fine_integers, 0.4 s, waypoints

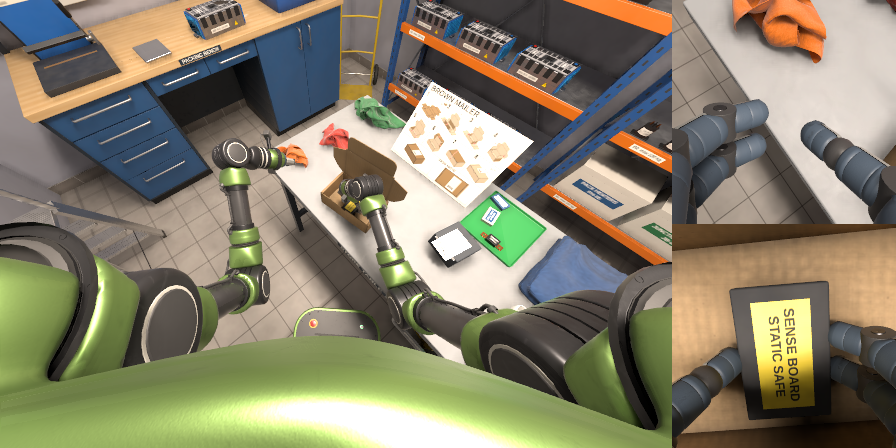R 577 -32 26, 16 -12 -98, -59 -81 0, 50, tips 0 -33 145, 12 34 146, -12 33 146. L 633 235 180, 58 1 -81, 7 -100 4, 20, tips 0 19 146, 12 -18 147, -12 -18 147. Base. Camera 97 5 798, 45 3 -89, 6 -100 0
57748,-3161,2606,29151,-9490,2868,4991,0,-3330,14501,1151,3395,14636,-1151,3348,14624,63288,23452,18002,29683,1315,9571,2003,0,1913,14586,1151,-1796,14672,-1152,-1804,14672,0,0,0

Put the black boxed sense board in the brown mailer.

57709,-3191,2324,29169,-9493,2879,3506,0,-2091,14274,1152,2369,14456,-1151,2152,14428,63265,23462,18018,29687,1313,9571,2000,0,1940,14593,1151,-1835,14716,-1151,-1771,14688,2,-7,-2
